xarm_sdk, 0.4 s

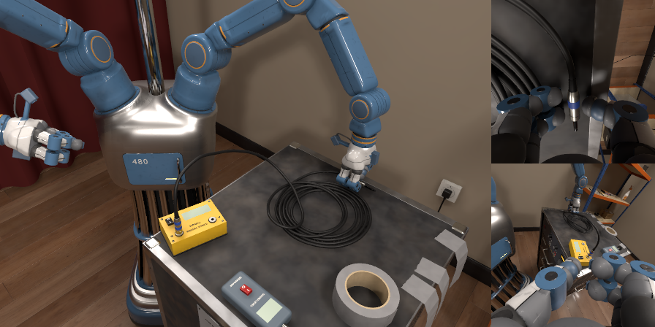R 461 -76 222, -12 92 -37, 92 24 30, 6, tips 0 -1 114, 15 28 95, -15 28 95. L 345 577 16, 6 3 -100, -70 71 -2, 21, tips 0 22 108, 15 -22 109, -15 -21 109. Camera 1083 259 656, -79 2 -62, 3 100 0
right.set_servo_cartesian([461.4, -75.9, 222.5, 140.7, -61.6, 140.4])
right.set_gripper_position(46)
right.move_thumb(0.0, -1.1, 114.5)
right.move_index(15.2, 27.5, 95.4)
right.move_middle(-15.4, 27.9, 95.4)
left.set_servo_cartesian([345.1, 577.3, 15.7, -179.0, 3.5, -135.1])
left.set_gripper_position(155)
left.move_thumb(0.0, 22.0, 107.9)
left.move_index(15.1, -21.7, 109.3)
left.move_middle(-15.4, -21.2, 109.2)

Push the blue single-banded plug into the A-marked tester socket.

right.set_servo_cartesian([461.8, -75.6, 222.5, 140.8, -61.6, 140.3])
right.move_thumb(0.0, -1.2, 114.8)
right.move_index(15.2, 27.3, 95.7)
right.move_middle(-15.3, 27.2, 95.7)
left.set_servo_cartesian([344.4, 578.3, 13.4, -179.4, 3.5, -135.1])
left.set_gripper_position(61)
left.move_thumb(0.0, 14.2, 108.0)
left.move_index(15.0, -19.8, 109.1)
left.move_middle(-15.4, -13.4, 109.3)
